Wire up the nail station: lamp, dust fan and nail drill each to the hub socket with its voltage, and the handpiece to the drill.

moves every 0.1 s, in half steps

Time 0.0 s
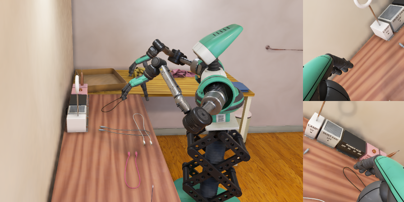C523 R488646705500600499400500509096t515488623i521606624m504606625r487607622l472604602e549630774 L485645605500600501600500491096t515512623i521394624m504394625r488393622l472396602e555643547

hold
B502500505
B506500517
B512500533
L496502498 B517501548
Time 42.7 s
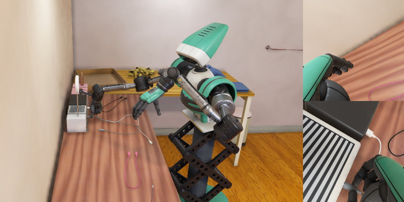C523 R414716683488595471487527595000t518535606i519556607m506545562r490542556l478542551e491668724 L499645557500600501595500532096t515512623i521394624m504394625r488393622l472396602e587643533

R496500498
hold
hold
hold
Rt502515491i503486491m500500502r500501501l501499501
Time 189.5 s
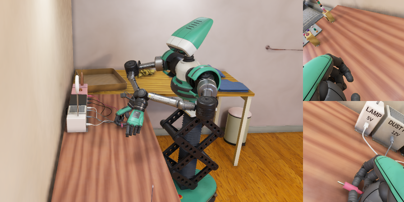C523 R464718669501598482400500493000t517535606i519556607m506544563r490542556l478542551e472653761 L479692590483598503517500599012t517472607i518434608m506457574r490459566l478461559e571642581

R478444563500508500500
R470448585500516500500
R467462600500524500500e516472584
R466474606502530499500e520476581
R467484607502534499500e525482577
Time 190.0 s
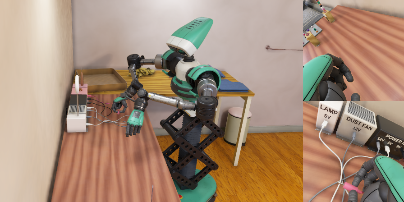C523 R456708693498598482401500512000t517535606i519556608m506544563r490543556l478542551e475646781 L479692590483598503517500599012t517472607i518434608m506457574r490459566l478461559e571642581

R466490606502536499500e529488576
R465492607502536499500e534488570
R463496608502536499500e539490569
R465500607502534499500e541490565
R465502607503534500500e541488559
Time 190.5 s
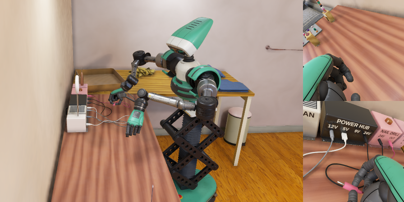C523 R447707721493598483409501542000t517535606i519556608m506544563r490543556l478542551e485643800 L479692590483598503517500599012t517472607i518434608m506457574r490459566l478461559e571642581

R462502607501536502500
R462504607500536500500
R463508608502536499500
R462508607502534499500
R461508605503534500500
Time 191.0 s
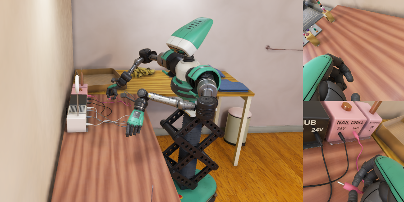C523 R437708747489598486425501567000t517535606i519556608m506544563r490543556l478542551e496641812 L479692590483598503517500599012t517472607i518434608m506457574r490459566l478461559e571642581

R461510605503534500500
R459510603500536500500
R458512605500536500500
R456514603500534500500
R454514600503534500500
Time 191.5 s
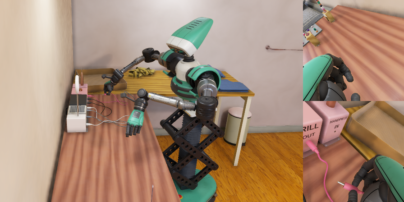C523 R425712777486599491452502588000t517535606i519556608m506544563r490543556l478542551e502641817 L479691590483598503517500599012t517472607i518434608m506457574r490459566l478461559e571642581

R455514592503536500500
R456514580500536500500e483500488
R459512561500532500500e475500481
R462510543501528502500
R472510522503520500500
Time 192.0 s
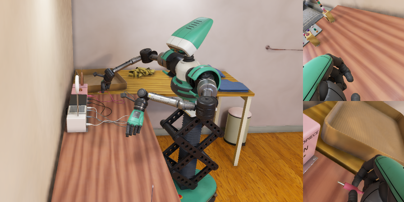C523 R414716794484599496480501598000t517535606i519556608m506544563r490543556l478542551e498641814 L479691590483598503517500599012t517472607i518434608m506457574r490459566l478461559e571642581

R482506509502512499500
R491502502500506500500
hold
hold
hold
R490500497
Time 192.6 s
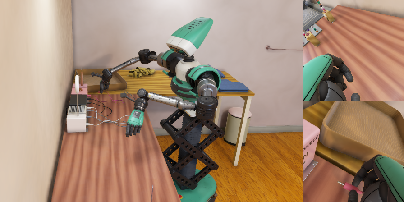C523 R412716795484599496483501599000t517535606i519556608m506544563r490543556l478542551e495642811 L479691590483598503517500599012t517472607i518434608m506457574r490459566l478461559e571642581

R479500496501500502500
R467498493
R458498492500502503500
R456498489500502503500
R460498491
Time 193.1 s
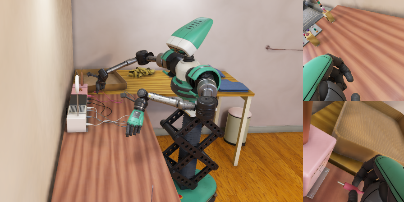C523 R404716793483598497484501599000t517535606i519556608m506544563r490543556l478542551e489644806 L479692590483598503517500599012t517472607i518434608m506457574r490459566l478461559e571642581

R467498493501502502500
R473498495500502503500
R483498498500502503500
R490498500
R492500499
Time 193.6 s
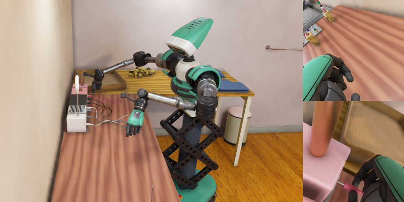C523 R398716792482598497486501599000t517535606i519556608m506544563r490543556l478542551e486645801 L479692590483598503517500599012t517472607i518434608m506457574r490459566l478461559e571642581

R490500497
R490498497
R490498497
hold
hold
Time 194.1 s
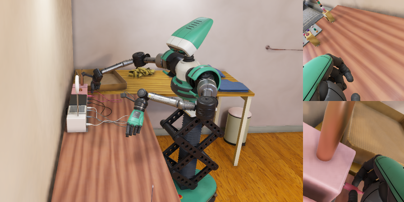C523 R395716791482598497486500599000t517535606i519556608m506544563r490543556l478542551e484645799 L479691590483598503517500599012t517472607i518434608m506457574r490459566l478461559e571642581

hold
Rt502515492i503485490m500500501r500499501l500499501
R497500500t504524484i506477482
R496500498501502502500t505528480i507474477r500500501
R492500496r500501500l501500499
R490500497500504503500t505528479i507474476m500501499
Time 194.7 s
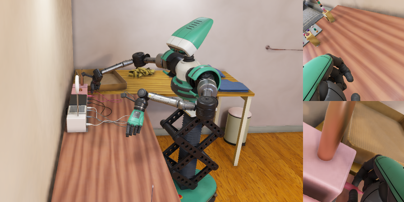C523 R395716791481598498487500599000t517537605i519556608m506544564r490543557l478541552e484646798 L479691590483598503517500599012t517472607i518434608m506457574r490459566l478461559e571642581

R489500496i507473476r500500499l500501499e491494489
R489500496500504503500
R489498496500504503500
R486498496500506503500
R485500494
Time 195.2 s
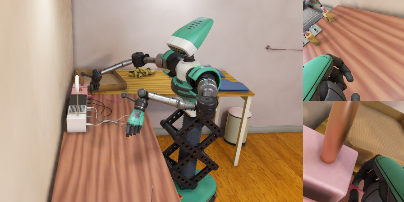C523 R393716791479598498491500600000t516538605i519556608m506545563r490543556l478542551e482645796 L479691590483598503517500599012t517472607i518434608m506457574r490459566l478461559e571642581

R482500494498504504500
R481498492498504504500
R480498490
R479500489498502501500
R485500491498502501500
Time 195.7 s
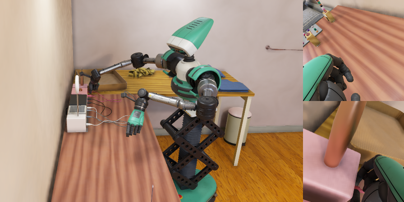C523 R392716790477597499494500600000t514538605i518557608m506545563r490543556l478542551e481646794 L479691590483598503517500599012t517472607i518434608m506457574r490459566l478461559e571642581

R485500491
hold
hold
R495500497t508523483i506475480r499501499
R503500500500500500500t507520487i505478484m500500499l500500499
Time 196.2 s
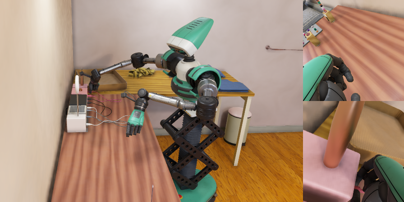C523 R392716790476597498495501600000t513538605i519557608m506545563r490543556l478542551e481646794 L479691590483598503517500599012t517472607i518434608m506457574r490459566l478461559e571642581

R506500501t506516490i504481488m500500498r500501498l500501499
R507500499t505512493i503485491
R507500499t504508496i502489495
R507500499t502505497i501493496
R507502499t500502499i500497499
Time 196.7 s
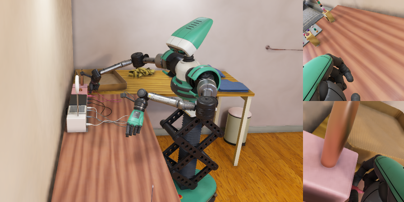C523 R392716790476597498495500600000t516536606i519556608m506545561r490544554l477543550e482646796 L479692590483598503517500599012t517472607i518434608m506457574r490459566l478461559e571642581

Rt498500500i499500500
Rt499500500i500501500
Rt499499499i500502499
Rt499498499i500502499
Rt500495500i500505499m500499503r500499502l500499502
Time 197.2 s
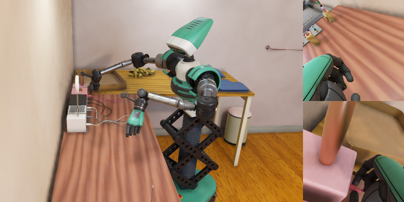C523 R393716790476597498495500600004t515534605i518560608m506545561r490544554l477543550e482646796 L479692590483598503517500599012t517472607i518434608m506457574r490459566l478461559e571642581

Rt501494501i499506500m500498507r500498503
Rt502497501i499504500m500499508r500498505l501498504
Rt502499501i499501500m500499509r500498508l501498504
Ri500499500m500500506l501498506
R503498500t501500500m500500504
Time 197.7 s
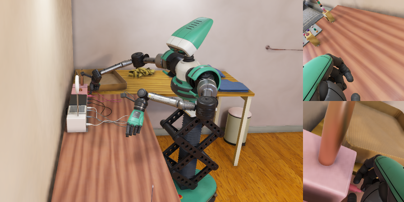C523 R393716791476597499495500600009t517530607i518564608m506543572r490541563l478540556e482646796 L479692590483598503517500599012t517472607i518434608m506457574r490459566l478461559e571642581

R508498501m500500502r500500502l501499504
R514496502r500500502
R520494502m500500501
R524482504
R528468506500498500500t500497500i500503500
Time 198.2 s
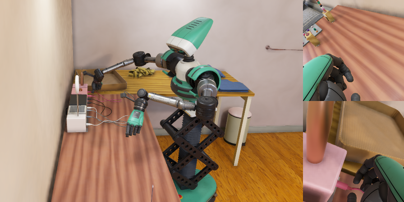C523 R397715791476597499495500600009t517530606i518564608m506543574r490541565l479539559e485645800 L479692590483598503517500599012t517472607i518434608m506457574r490459566l478461559e571642581

R528456506500494500500t500491501i499508499
R531450506500486497500t498487501i498513500
R542440508501478494500t498487501i498513501
R556430512501474494500t499492501
R564432513501470494500
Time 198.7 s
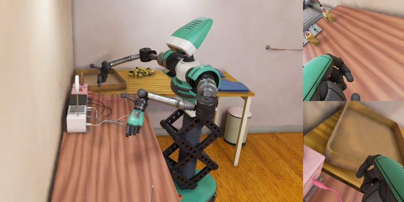C523 R407701793479598496481500598031t515515608i516579609m506543574r490541565l479539559e496639812 L479692590483598503517500599012t517472607i518434608m506457574r490459566l478461559e571642581

R561440513501470494500
R551454510501472494500
R539464507501476494500
R527478505502482496500
R517488502500488497500
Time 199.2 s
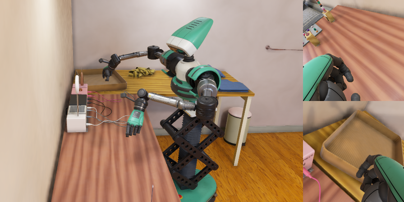C523 R420689795484598493458499591032t516515608i516580609m506543574r490541565l479539559e510636822 L479692590483598503517500599012t517472607i518434608m506457574r490459566l478461559e571642581

R507494502
hold
hold
hold
hold
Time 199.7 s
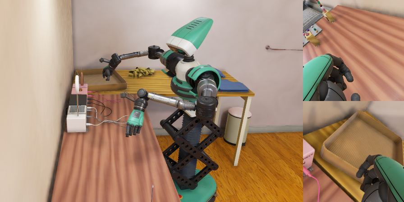C523 R421688796484598493457500590032t516515608i516580609m506543574r490541565l479539559e512636823 L479692590483598503517500599012t517472607i518434608m506457574r490459566l478461559e571642581

hold
hold
hold
hold
hold
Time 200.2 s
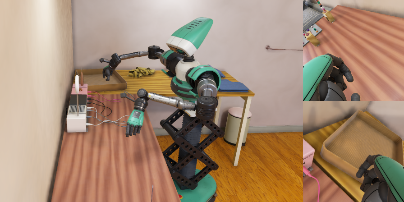C523 R421688796484598493457500590032t516515608i516580609m506543574r490541565l479539559e512636823 L479692590483598503517500599012t517472607i518434608m506457574r490459566l478461559e571642581

done
